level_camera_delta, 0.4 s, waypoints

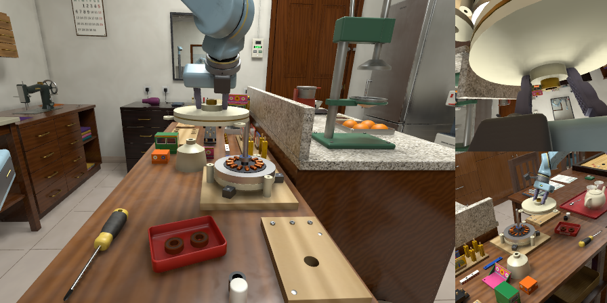R -11 63 550, -1 84 54, -100 -1 -1, 47. Base. Camera 312, 1 31 95, 100 -2 0

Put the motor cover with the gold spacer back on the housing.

R574480553500509500490 B500500500
